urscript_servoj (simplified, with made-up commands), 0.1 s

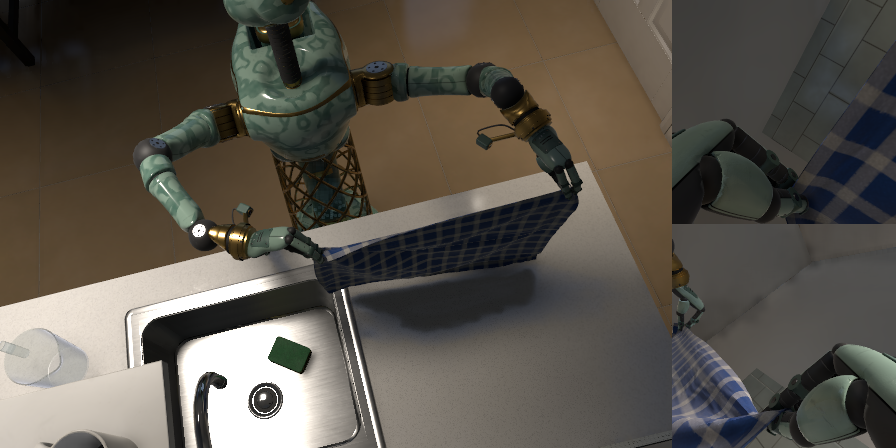R joints 138 32 46 76 47 -37 -98, 495 -22 1272, 38 73 -57, 21 53 82, 0, tips 9 38 104, 18 38 104, 2 43 108. L joints 112 68 115 83 52 67 -163, 496 425 1271, 58 34 -74, -76 -11 -65, 0, tips 12 -33 105, 18 -41 105, 4 -39 106. Torso joints 706. Camera 874 36 2182, -42 -1 -91, 21 97 -11
right: servoj([2.4166, 0.5499, 0.7961, 1.3239, 0.8224, -0.6450, -1.7159])
right: rq_move(255)
right: set_thumb([0.009, 0.038, 0.104])
right: set_index([0.018, 0.038, 0.104])
right: set_middle([0.002, 0.043, 0.108])
left: servoj([1.9509, 1.1860, 2.0078, 1.4509, 0.9113, 1.1710, -2.8392])
left: rq_move(255)
left: set_thumb([0.012, -0.033, 0.105])
left: set_index([0.018, -0.041, 0.105])
left: set_middle([0.004, -0.039, 0.106])
set_torso([0.706])

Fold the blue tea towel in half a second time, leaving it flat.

right: servoj([2.3685, 0.5445, 0.8160, 1.3085, 0.8285, -0.6423, -1.7533])
right: set_thumb([0.016, 0.066, 0.088])
right: set_index([0.015, 0.021, 0.094])
right: set_middle([0.005, 0.028, 0.099])
left: servoj([1.9194, 1.1954, 1.9915, 1.4523, 0.8997, 1.1242, -2.8184])
left: set_thumb([0.017, -0.067, 0.088])
left: set_index([0.015, -0.020, 0.093])
left: set_middle([0.004, -0.028, 0.099])
